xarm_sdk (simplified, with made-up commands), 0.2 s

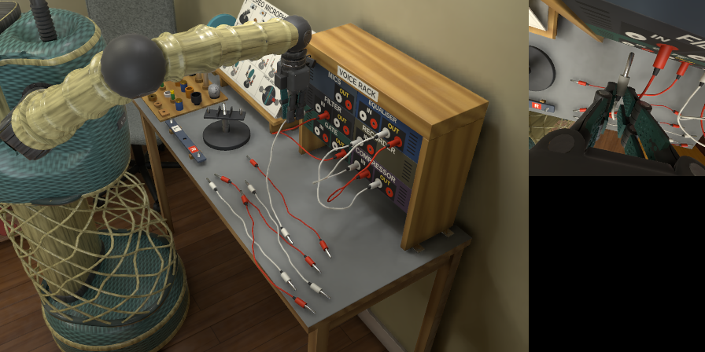R 708 -7 1031, -1 -1 -100, 63 -78 0, 13. Camera 834 -1209 1827, -13 75 -65, 99 15 -3
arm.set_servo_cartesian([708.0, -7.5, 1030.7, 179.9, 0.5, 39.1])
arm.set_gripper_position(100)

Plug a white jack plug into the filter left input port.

arm.set_servo_cartesian([708.7, -6.1, 1030.9, 179.9, 0.5, 39.1])
arm.set_gripper_position(0)
